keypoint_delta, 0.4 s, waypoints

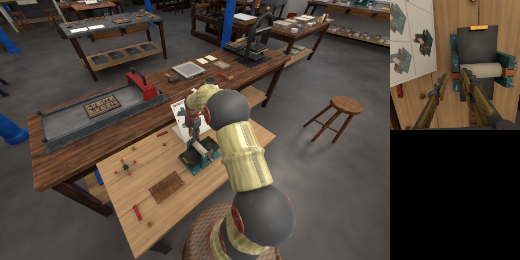R -10 760 615, 1 100 0, 62 0 -78, 35. Base. Head -29 48. Camera 906, 0 75 66, 100 0 0

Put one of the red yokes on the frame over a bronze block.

R487469501505495521485502509 B500500500
